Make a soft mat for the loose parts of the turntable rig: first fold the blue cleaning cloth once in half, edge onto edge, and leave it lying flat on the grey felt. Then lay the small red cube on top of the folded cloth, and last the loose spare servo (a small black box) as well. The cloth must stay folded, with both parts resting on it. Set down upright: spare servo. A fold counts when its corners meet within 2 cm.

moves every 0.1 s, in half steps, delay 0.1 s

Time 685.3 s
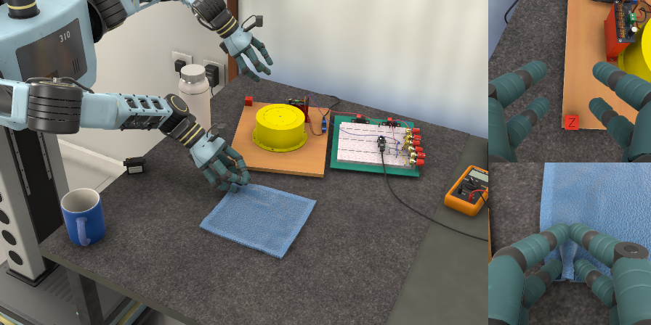C537 R499710516571564470460500408000t519494633i519507633m481511633r481485633e415640481 L513686606562578492487500401037t519526631i519473631m481473631r481526631e441652676

Rt500516491i500474485m500476487r500528487
Rt500523485i500464474m500465477r500539477
Rt500525483i500462471m500466475r500538475
Rt500525484
hold
Rt500524485
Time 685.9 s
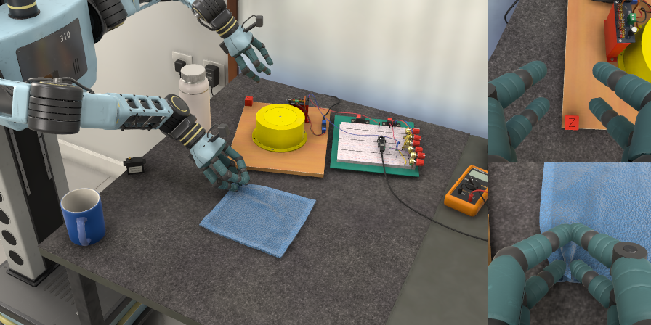C537 R499710516571564470460500408000t519497631i519506633m481507631r481490631e415640481 L513686606562578492487500401037t519526631i519473631m481473631r481526631e441652676

hold
R501494498
R512470492
R529448486
R548436479
R563444473500500500500
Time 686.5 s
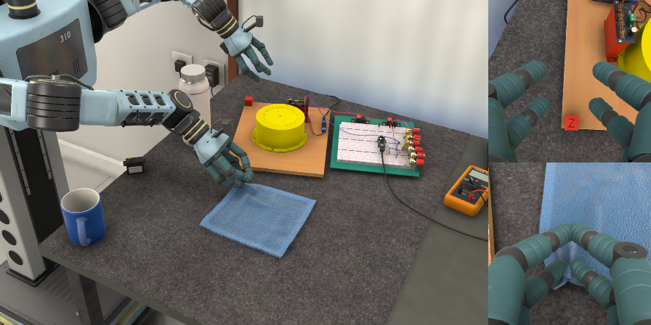C537 R503704514570564470460500408000t519497631i519506633m481507631r481490631e415637481 L513686606562578492487500401037t519526631i519473631m481473631r481526631e440652676

R574468467
R578492466
R572514468
R561526473
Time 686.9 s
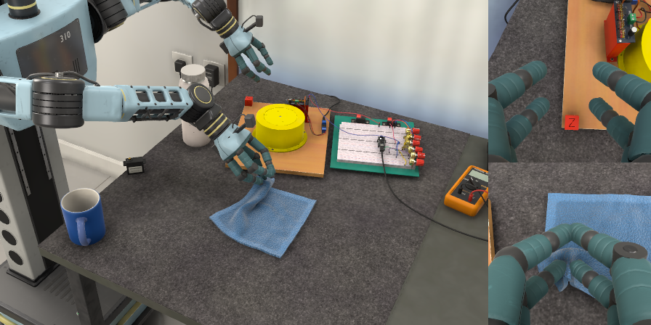C537 R516701508570565470460500408000t519497631i519506633m481507631r481490631e417640485 L513686606562578492487500401037t519526631i519473631m481473631r481526631e440652676

R548532477
R536530482
hold
R509510495
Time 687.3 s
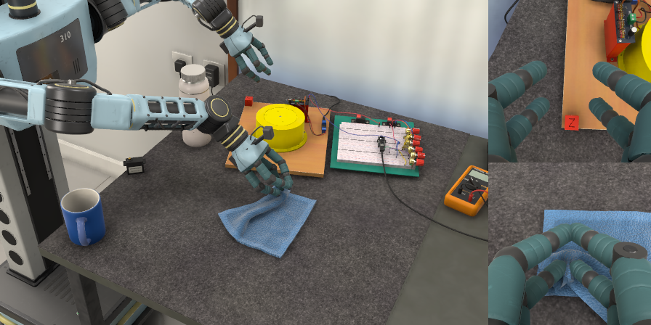C537 R524706505570565470460500408000t519497631i519506633m481507631r481490631e419646490 L513686606562578492487500401037t519526631i519473631m481473631r481526631e440652676

R499502498
hold
hold
hold
hold
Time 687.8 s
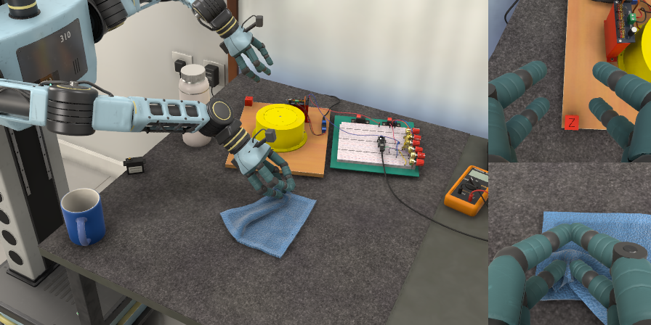C537 R524706505570564470460500408000t519497631i519506633m481507631r481490631e419646490 L513686606562578492487500401037t519526631i519473631m481473631r481526631e440652676

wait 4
R511498495
R520498490
R520498490
hold
hold
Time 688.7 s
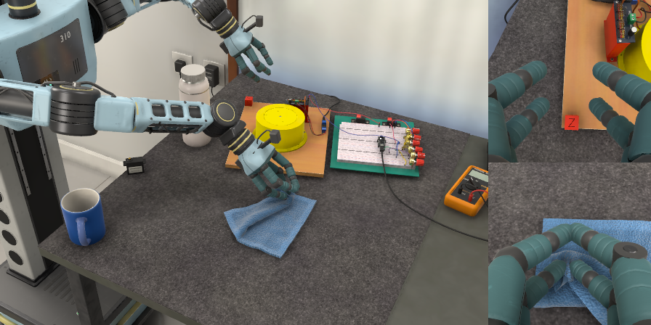C537 R527706504570564470460500408000t519497631i519506633m481507631r481490631e420648493 L513686606562578492487500401037t519526631i519473631m481473631r481526631e440652676

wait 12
Rt500521487i500465475m500469479r500534478
R498496499t500507494i500482488m500484490r500519489
Rt500488499i500507497m500506498r500497498
R498490499t500483500i500518499m500516500r500487500
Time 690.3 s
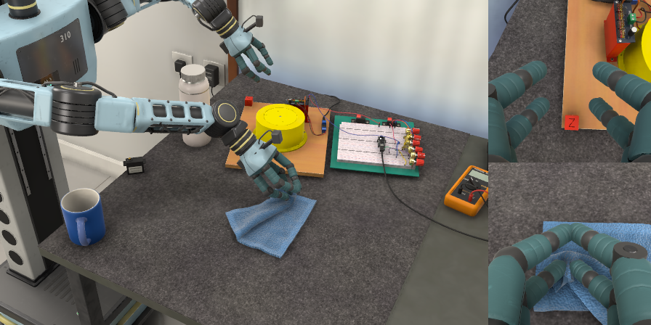C537 R527706504570564470460500408000t519495631i519505632m481508631r481490631e420648493 L513686606562578492487500401037t519526631i519473631m481473631r481526631e440652676

R496466499t500483501m500518500r500485500
R493438498i500514501m500515501r500487501
R474424486501504502500m500506500r500495500
R449430472501508502500m500501500
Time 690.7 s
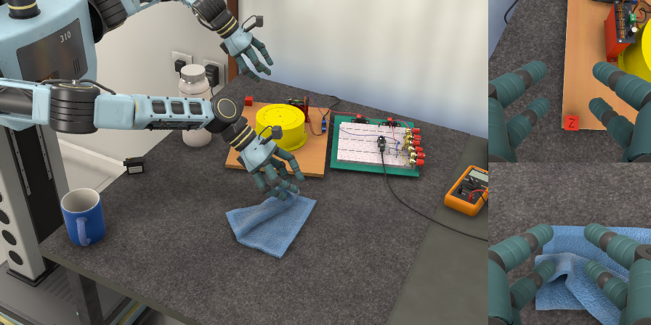C537 R527700503570564470460500408029t519477631i519522631m481524631r481476631e419643490 L513686606562578492487500401037t519526631i519473631m481473631r481526631e440652676

R424454456501514504500
R409476446503518503500
R401492442504518505500e455458427
R403498441504518505500
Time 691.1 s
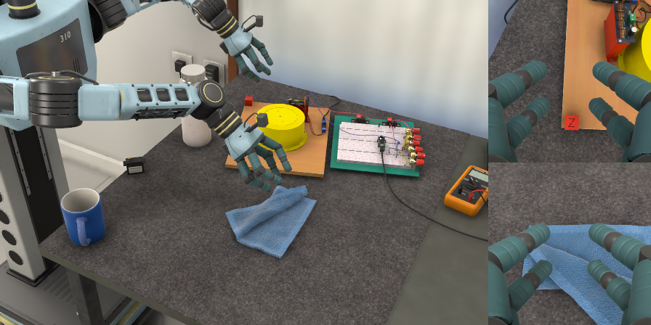C537 R515692496567566465453500411031t519476631i519524631m481525631r481476631e412635478 L513686606562578492487500401037t519526631i519473631m481473631r481526631e440652676

R416500450502516506500
R436500462502514506500
R461500478
hold
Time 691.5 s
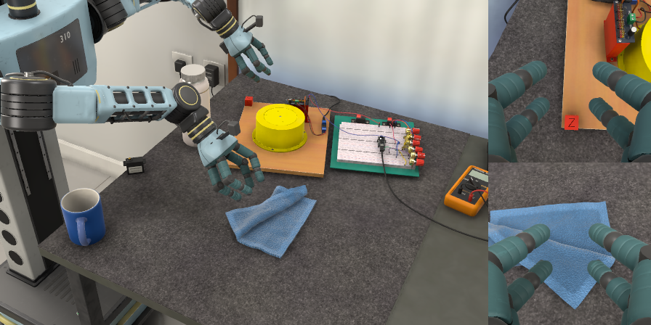C537 R502692489562568460446500416031t519476631i519524631m481524631r481476631e406631470 L513686606562578492487500401037t519526631i519473631m481473631r481526631e440653676

hold
hold
hold
R498510507500518500500
R500524515500538500500
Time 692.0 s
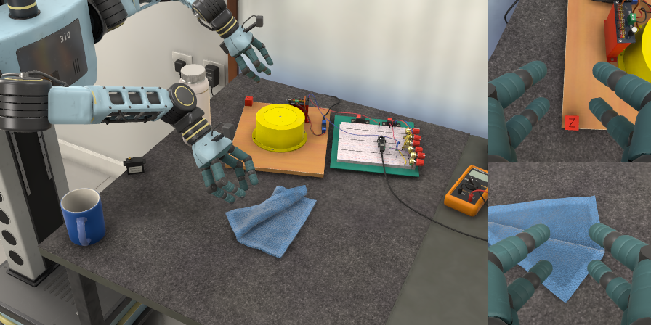C537 R500692488561568460445500417031t519476631i519524631m481524631r481476631e407631470 L513686606562578492487500401037t519526631i519473631m481473631r481526631e440653676

R503540526500560500500
R506548529499570498500
R504554530499568498500
R503558526499560498500
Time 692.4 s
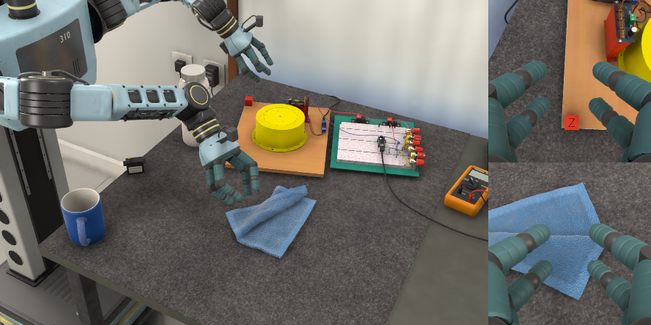C537 R501699491544568442421500439031t519476631i519524631m481524631r481476631e417639485 L513686606562578492487500401037t519526631i519473631m481473631r481526631e440653676

R499554519500540500500
R496546509
R497534503
R498524499499500498500
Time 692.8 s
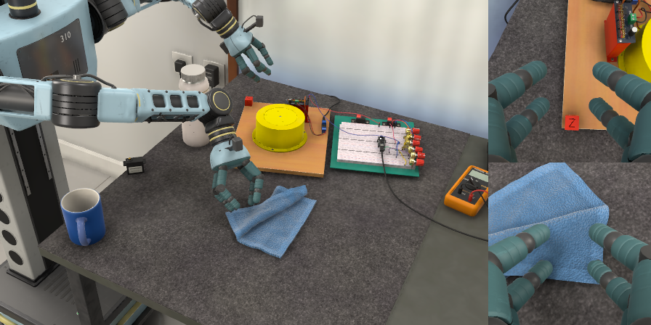C537 R501708494530569434409499458031t519476631i519524631m481524631r481476631e421647495 L513686606562578492487500401037t519526631i519473631m481473631r481526631e441652676

hold
hold
Rm500499500
hold
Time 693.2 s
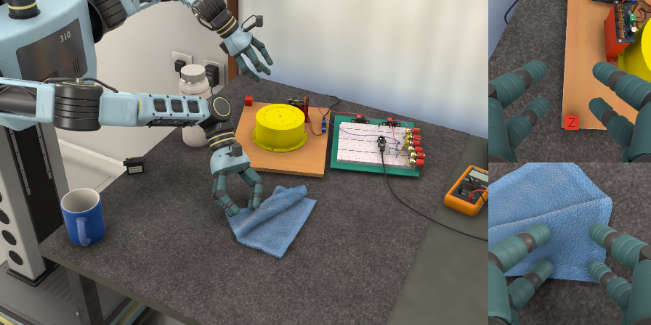C537 R501710494531568433409500458031t519476631i519524631m481524631r481476631e421648496 L513686606562578492487500401037t519526631i519473631m481473631r481526631e440652676

hold
R498502501t500505500i500494500m500496500r500505500
R501502502
R503502503t500505500m500496500
R503502503t500505500i500494500m500495500r500505500
R502502501t500505500i500494500r500505500
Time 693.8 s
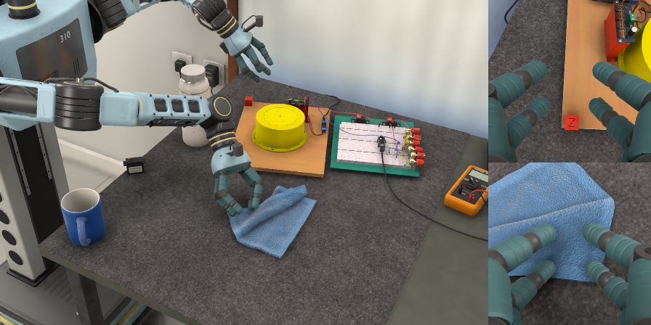C537 R502710494531568433409500458019t519482631i519518631m481522631r481480631e421648497 L513686606562578492487500401037t519526631i519473631m481473631r481526631e441652676

R503502503t500505500i500494500m500495500r500505500
R505502503t500505500i500494500m500495500r500505500
R505502503t500505500i500494500m500495500r500506500
Rt500505500i500494500m500495500r500505500
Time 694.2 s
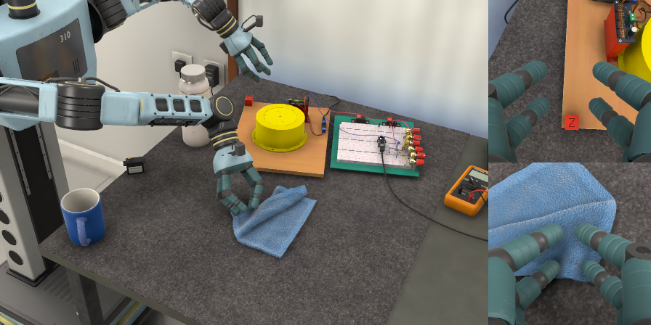C537 R503710495531568433409500458006t519488631i519511631m481518631r481484631e421649498 L513686606562578492487500401037t519526631i519473631m481473631r481526631e441652676

R502502501t500505500i500494500m500494500r500505500
Rt500505500i500494500m500494500r500506500
R500502500t500505500i500494500m500494500r500506500
Rt500506499i500494499m500493499r500507499
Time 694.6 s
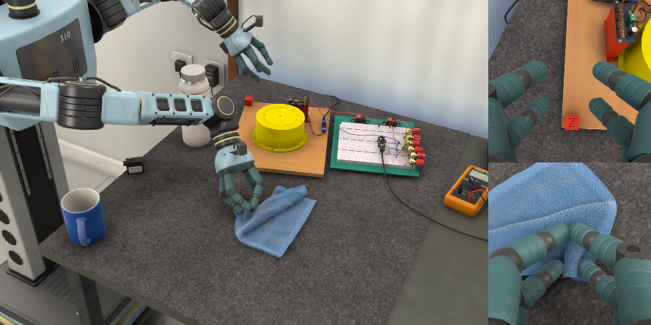C537 R504710495531568433409500458000t519493632i519506632m481514632r481487632e421649499 L513686606562578492487500401037t519526631i519473631m481473631r481526631e441652676

Rt500507499i500494499m500492499r500508499
Rm500494499r500503499
Rt500508496i500486494m500488495r500513495
Rt500516491i500473485m500475488r500526487
Rt500524485i500462474m500465478r500537477
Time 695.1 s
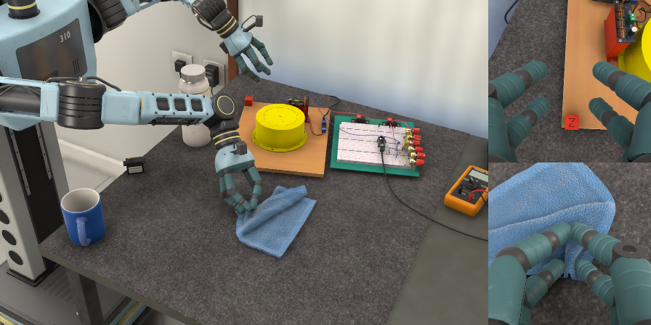C537 R504710495531568434409500458000t519495632i519506633m481509631r481490632e421649499 L513686606562578492487500401037t519526631i519473631m481473631r481526631e441652676

Rt500525483i500461470m500466476r500537474
Rt500525484r500536475
hold
R500486492500494500500
R503464481498482501500
R508446462498464499500
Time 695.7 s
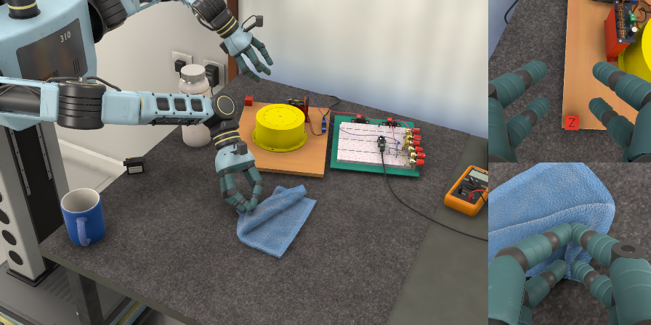C537 R505708494533568434411500455000t519496631i519505633m481508631r481491632e421648497 L514686606562578492487500401037t519526631i519473631m481473631r481526631e441652676

R510444445498448499500
R513462434497436497500
R514488430497428497500m500467477
R513512434497432497500m500467477
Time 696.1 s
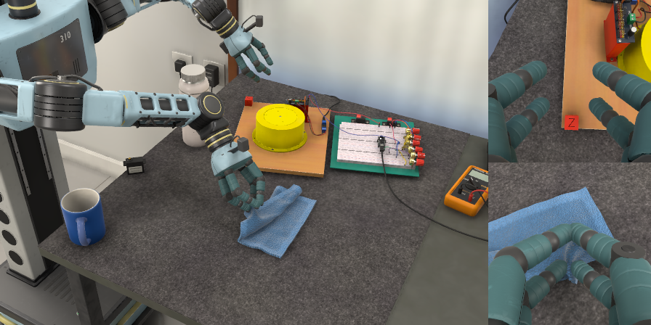C537 R508701485554566448431500428000t519496631i519505633m481508630r481491632e414639479 L513686606562578492487500401037t519526631i519473631m481473631r481526631e440653676

R510528444497440497500
R506526461499458496500
hold
hold
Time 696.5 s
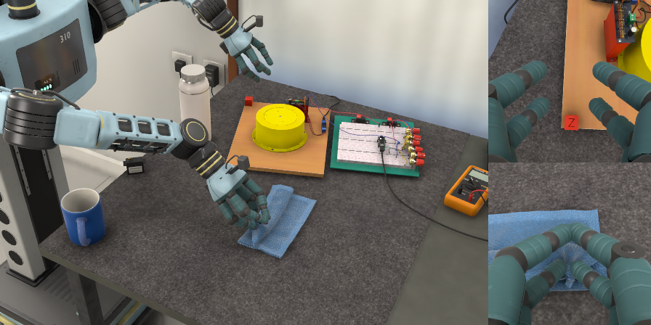C537 R510705478568564464453500412000t519496631i519505633m481507630r481490632e408639469 L513686606562578492487500401037t519526631i519473631m481473631r481526631e440653676

R497500497500498500500
R498500499
hold
hold
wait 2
